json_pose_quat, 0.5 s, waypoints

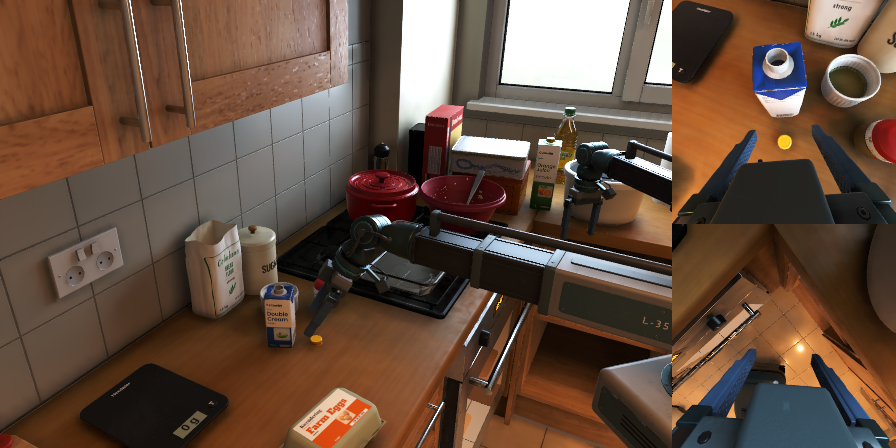R 794 -169 25, 0 0 -100, 0 -100 0, 80. L 535 677 58, 16 49 -86, 95 -32 -1, 80. Camera -406 865 718, 88 -23 -42, -25 -97 -1
{"right": {"position": [0.794, -0.169, 0.025], "rotation": [0.000, 1.000, 0.000, -0.001], "gripper": 0.080}, "left": {"position": [0.535, 0.677, 0.058], "rotation": [0.157, -0.783, -0.563, -0.214], "gripper": 0.080}}

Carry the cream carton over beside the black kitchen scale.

{"left": {"position": [0.560, 0.750, 0.057]}}
